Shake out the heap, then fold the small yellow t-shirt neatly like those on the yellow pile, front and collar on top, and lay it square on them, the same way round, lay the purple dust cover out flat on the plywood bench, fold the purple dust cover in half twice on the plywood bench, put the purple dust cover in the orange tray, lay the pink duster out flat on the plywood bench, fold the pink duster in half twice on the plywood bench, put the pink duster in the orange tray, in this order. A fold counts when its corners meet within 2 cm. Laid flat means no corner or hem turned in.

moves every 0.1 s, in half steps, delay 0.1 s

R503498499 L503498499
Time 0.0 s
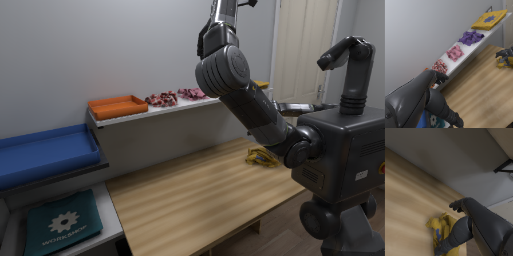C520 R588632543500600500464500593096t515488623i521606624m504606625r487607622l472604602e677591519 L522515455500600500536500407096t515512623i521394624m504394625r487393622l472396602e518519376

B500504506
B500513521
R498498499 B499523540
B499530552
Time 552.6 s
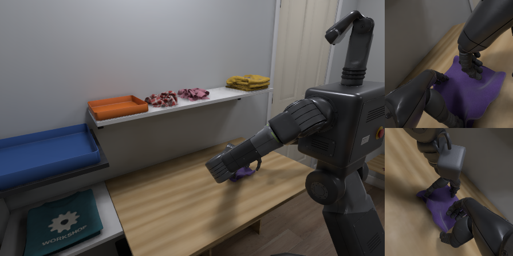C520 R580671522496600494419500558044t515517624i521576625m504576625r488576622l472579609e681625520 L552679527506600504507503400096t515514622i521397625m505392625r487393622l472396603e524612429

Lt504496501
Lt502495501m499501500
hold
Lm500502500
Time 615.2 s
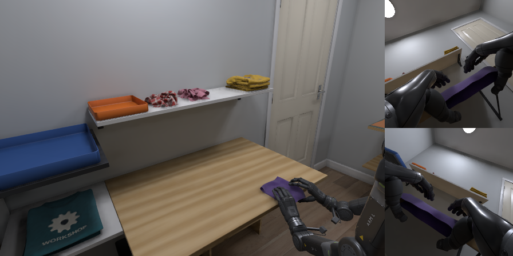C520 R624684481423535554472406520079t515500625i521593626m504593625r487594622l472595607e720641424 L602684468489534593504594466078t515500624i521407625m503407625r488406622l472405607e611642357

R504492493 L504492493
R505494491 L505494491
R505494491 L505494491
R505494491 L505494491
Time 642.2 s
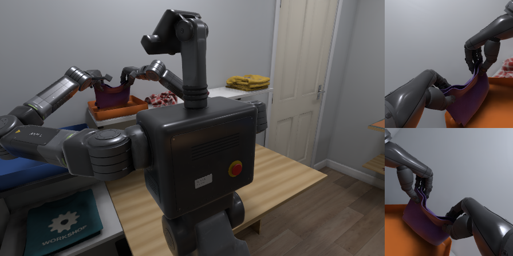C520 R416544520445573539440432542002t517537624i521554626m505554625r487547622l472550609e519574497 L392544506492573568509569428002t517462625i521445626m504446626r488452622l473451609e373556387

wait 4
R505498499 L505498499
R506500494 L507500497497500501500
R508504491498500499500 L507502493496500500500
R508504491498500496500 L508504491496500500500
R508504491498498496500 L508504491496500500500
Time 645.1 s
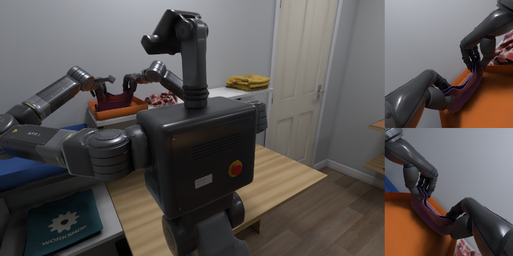C520 R420554512456584531431446548002t517537625i521554626m505554625r487547622l472550609e520575497 L396554498494585553511553416002t517462625i521445626m504446626r488452622l473451609e373555385

R506508494496500495500 L507506493493500500500
R507508493496500495500 L508506495
R509508494496500495500 L508508495496500500500
R508508495496500495500 L506508494494500499500
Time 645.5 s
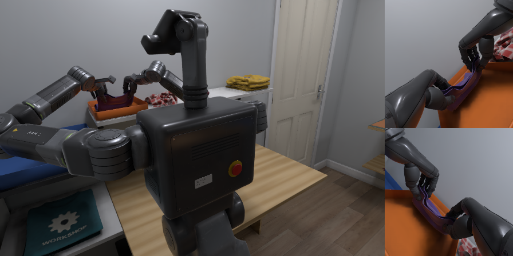C520 R421556511459587528429450550002t517537625i521554626m505554625r487547622l472550609e520575497 L397556497494587549511550414002t517462625i521445626m504446626r488452622l473451609e373554385

R505508496499500495500 L506508494493500500500
R506508494499500495500 L506506494493500500500
R506506494496500495500 L506506494493500500500
R506506494496500495500 L506506494494500499500e502490501
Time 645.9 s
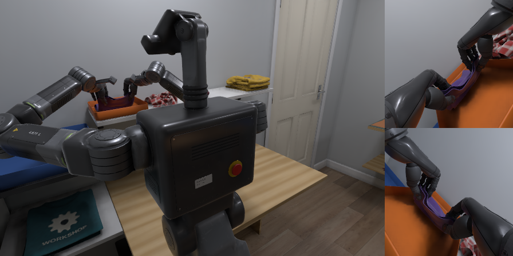C520 R421558510462589527427454551002t517537625i521554626m505554625r487547622l472550609e519575497 L398558496494589545511546412002t517463625i521445626m504446626r488452622l473451609e373554385

R506508494496500495500 L508508495496500500500
R506508494496500495500 L506508494496500500500
R508506495496500495500 L506508494493500500500
R507508497498500496500 L505508496493500500500
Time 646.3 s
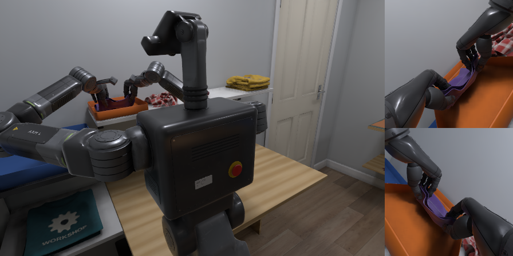C520 R422560509465591524426458552002t517537625i521554626m505554625r487547622l472550609e519575496 L399560495495591542511542410002t517463625i521445626m504446626r488452622l473451609e373553385

R505510496498500496500 L507508497493500500500
R505510496497500493500 L505508496
R506508494497500493500 L505508496494500499500
R508506495496500495500 L506508494494500499500
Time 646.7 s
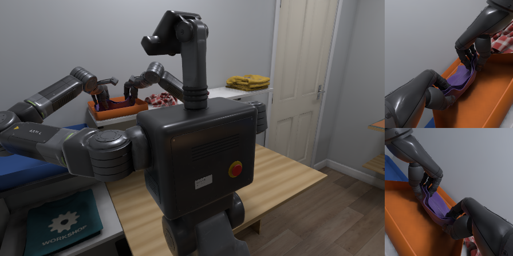C520 R422563508468592522424461553002t517537625i521554626m505554625r487547622l472550609e518575496 L399562494495593538511538408002t517463625i521445626m504446626r488452622l473451609e373553385

R507508497496500495500 L506508494493500500500
R505506499 L505506496
R504502498
Lt499489496
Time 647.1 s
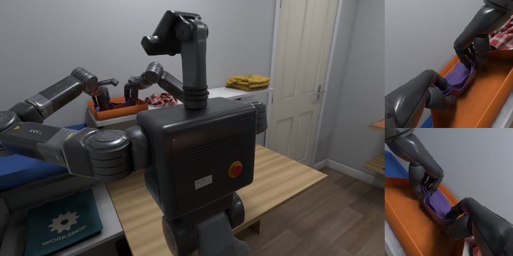C520 R423565507471594520423465554002t517537625i521554626m505554625r487547622l472550609e518575496 L399565493495594534511534407002t517463625i521445626m504446626r488452622l473451609e373553386

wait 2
R505498499t499509497i499495498m500498499r500501500 L504498498t499490497i499507498r500500499l500499500
R509500496t499504499i499499499m500501500r500506500l499505500 L504500493t499495498i499502499m500499499r500495500l499495500
R512502496498500499500t499500499i500503499m499504500r500507499l500507500e508496502 L505502489498500499500t498500499i500498499m500497499r500493499l499489501
R510500495496500495500t498494500i500509500m499509500r500511500l500514500 L504500490494500499500t498507500i500490500m500491500r500489500l499482501
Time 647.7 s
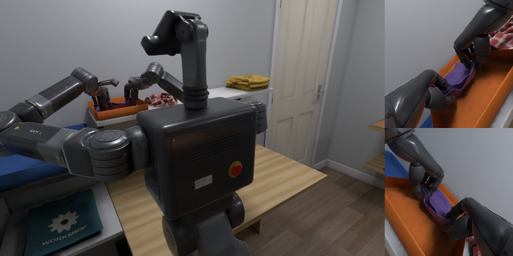C520 R423565507471594520423465554003t517537625i521555626m505554625r487549622l472551609e518575496 L400565493496594534511534407003t517463625i521445626m504446626r487451622l473450609e373553386

R510498495495500492500t498497500i500504500m500505500r500509500l501508500 L504498493491500499500t498502500i500497499m500496500r500493500l499493500
R508498495493500489500t499492500i500508500m500508500r500512501l501508500 L505498496487500499500t499507500i500493499m500493500r500491500l500493499
R507496497493500489500t500497500i500503500m500503500r500506500l500504500 L506496494487500499500t500502500i500499500m500498500r500495500l501499499
R507494497493500489500t500492500i500508500m500508500r500509500l500509500 L504496493485500498500t500508500i500493500m500492500r500491500l501492499
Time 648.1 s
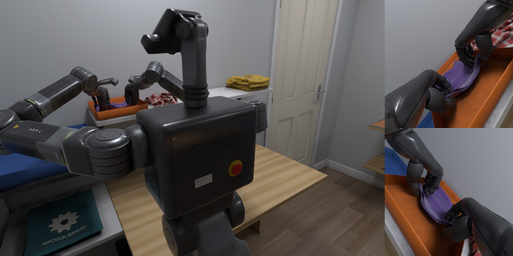C520 R425565506476596516422471555014t515533624i521561626m504561625r487561622l473563609e518573496 L400565491497596528512528405013t515467625i521439625m504439625r488440622l471437610e373551386

R508496495491500488500t500497500i500502500m500502500r500502500l500504500 L504496493485500498500t500503500i500498500m500497500r500496500l501497500
R508494495490500489500t500493500i500506500m500507500r500507500l500508500e493476500 L505494496487500499500t500507500i500493500m500493500r500492500l500493500
R508494495491500488500t500497500i500502500m500502500r500502500l500503500e495468501 L505494496486500501500t500502500i500498500m500498500r500498500l500498500
R507496497493500489500t500493500i500507500m500507500r500507500l500507500e501468503 L503494495484500500500t500507500i500493500m500493500r500493500l500493500
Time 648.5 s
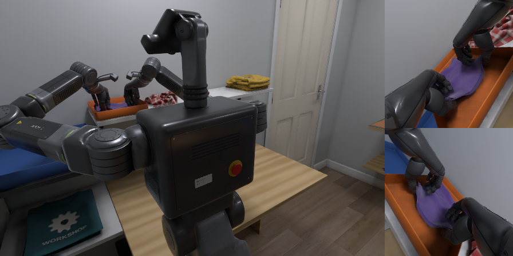C520 R426565505485598510420481556026t515526624i521567626m504567625r487568622l473570609e516569496 L400565490498598518512518402025t515473625i521434625m504433625r487433622l472431609e374549389

R505496496494500491500 L505494496487500499500t500506500i500494500r500495500
R505496499496500495500 Li500495500m500495500l500495500
hold
hold
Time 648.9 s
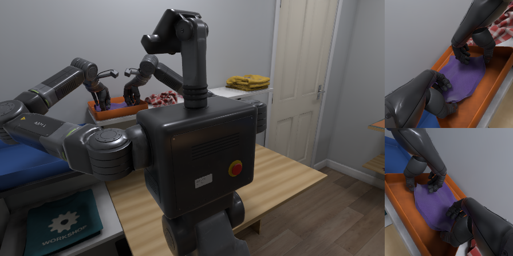C520 R427565505491599506419489557039t515520624i521574626m504574625r487575622l473577609e515564496 L400565489499600510512510401039t515480625i521426625m504426625r487426622l472424609e376547392

hold
R507496493500500500500e503492502 L507496493
R512496488498500499500e507486504 L511494486498500499500
R514488488499498497500e513480506 L510488483498502499500
R514480488e511476505 L509480485500504500500
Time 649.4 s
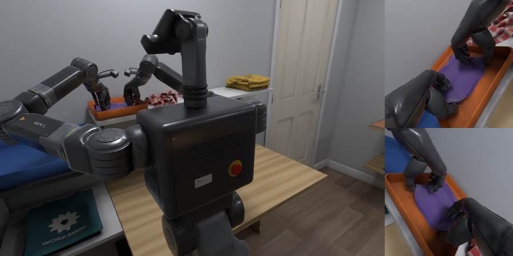C520 R427564504492599506419490557040t515520624i521574626m504574625r487575622l473577609e516563497 L401564488499600509512509401040t515481625i521426625m504425625r487425622l472423609e376547391

R512472491502496501500 L507470488502504501500
R510468495502496504500 L504468490504504500500
R509468496501494505500 L501468494504504500500
R508466498501494505500 L501468494506506501500
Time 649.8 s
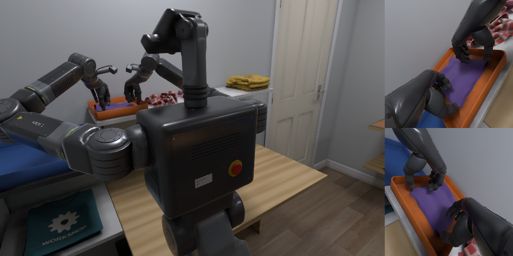C520 R429560502491599506417489555040t515520624i521574626m504574625r487575622l473577609e518559497 L401560485499599511510511401040t515481625i521426625m504425625r487425622l472423609e375545389

R510468499503496507500 L501468494506506501500
R513468498505496508500 L501468491507504500500
R515470498505496508500 L500470488509502501500
R515470498505496508500 L498470487509504501500
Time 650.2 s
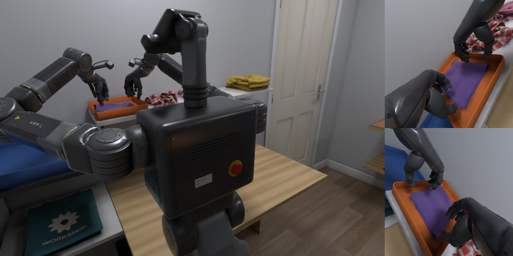C520 R431554502487599508416485552040t515520624i521574626m504574625r487575622l473577609e519557498 L401554484499599515506515401040t515481625i521426625m504425625r487425622l472423609e375544388

R517470499503498507500 L497470486509504501500
R518470497503496507500 L497470486509504501500
R520472498505496508500 L496470484509504501500
R520474498505496508500 L496472484507504500500
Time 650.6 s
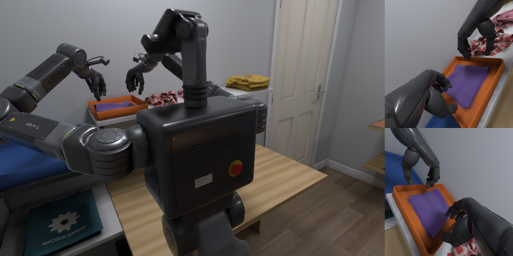C520 R433548502482598510415479549040t515520624i521574626m504574625r487575622l473577609e522556499 L400548482499598521504521402040t515481625i521426625m504425625r487425622l472423609e374544384

R517478499503498507500 L499478486506502501500
R514484497502498504500 L502484489504502500500
R510490499 L501490494
hold
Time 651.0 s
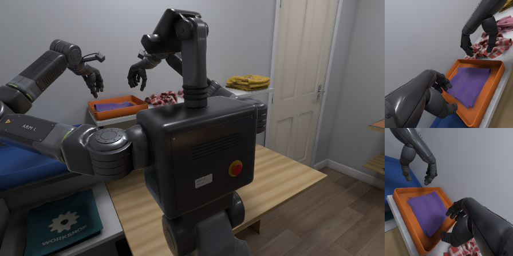C520 R436544501477597512415474547040t515520624i521574626m504574625r487575622l473577609e525555499 L399544479499597526502526403040t515481625i521426625m504425625r487425622l472423609e373544381

hold
hold
hold
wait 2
L504500500
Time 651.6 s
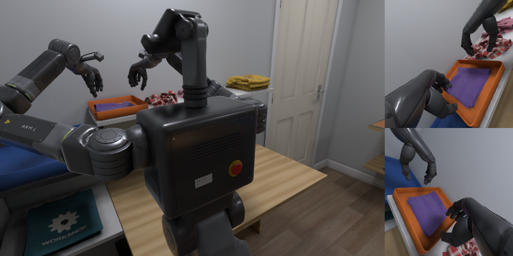C520 R436543502477597513415474547040t515520624i521574626m504574625r487575622l473577609e525555499 L398543479500597526501526403040t515481625i521426625m504425625r487425622l472423609e373544381

hold
hold
hold
hold
B498495500
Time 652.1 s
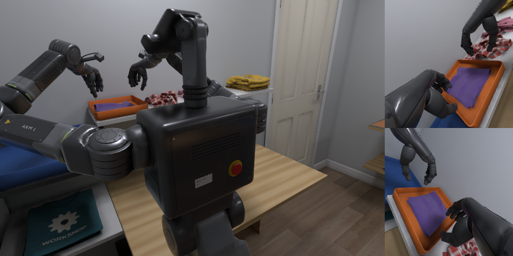C520 R436543502477597513415474547040t515520624i521574626m504574625r487575622l473577609e525555499 L399544479500597526501526403040t515481625i521426625m504425625r487425622l472423609e373544381

B494487500
B489477501
B484468501
B480459500
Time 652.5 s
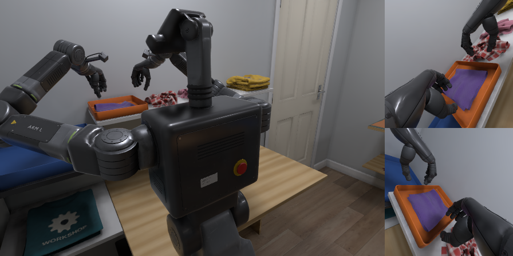C520 R442544502478597513415475546040t515520624i521574626m504574625r487575622l473577609e530555500 L404544480500597526502526403040t515481625i521426625m504425625r487425622l472423609e379544382

B477453500
B474447501
B472442501
B471438501
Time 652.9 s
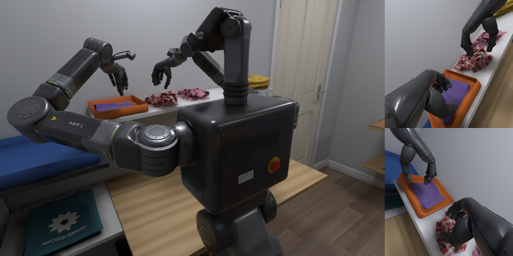C520 R466543504477597512415474546040t515520624i521574626m504574625r487575622l473577609e552555502 L428544481499597526502526403040t515481625i521426625m504425625r487425622l472423609e400544384

B469436501
B469437501
B470437501
B472441501
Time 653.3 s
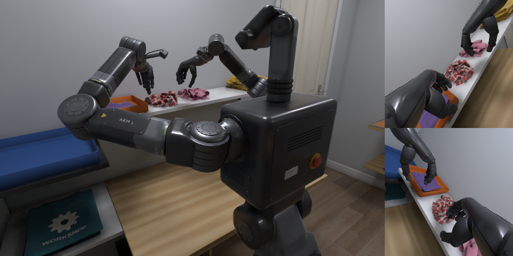C520 R495543506477597512415474546040t515520624i521574626m504574625r487575622l473577609e580555504 L458544484499597526502526403040t515481625i521426625m504425625r487425622l472423609e429544386

B473445501
B476451501
B480457501
B484466500
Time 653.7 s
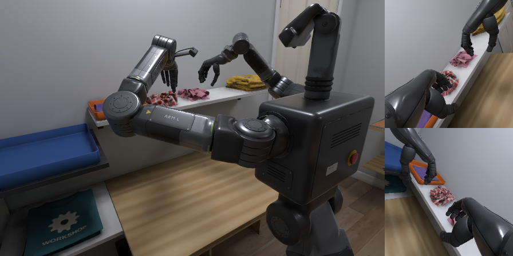C520 R520543509477597512415474546040t515520624i521574626m504574625r487575622l473577609e605555507 L482543486499597526502526403040t515481625i521426625m504425625r487425622l472423609e454544388

B487474500
B492484500
B497493500
hold
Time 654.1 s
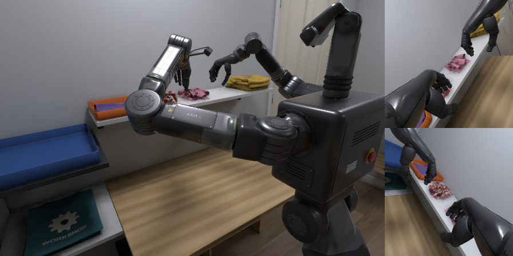C520 R531543510477597512415474546040t515520624i521574626m504574625r487575622l473577609e618555508 L493543487499597526502526403040t515481625i521426625m504425625r487425622l472423609e467544389

hold
hold
hold
L511494497
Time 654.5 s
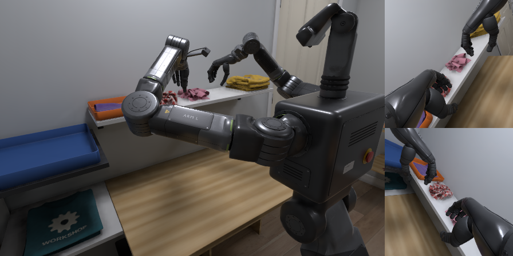C520 R528544510478597512415474546040t515520624i521574626m504574625r487575622l473577609e618555508 L491544487500597526502526403040t515481625i521426625m504425625r487425622l472423609e467544389

hold
hold
hold
hold
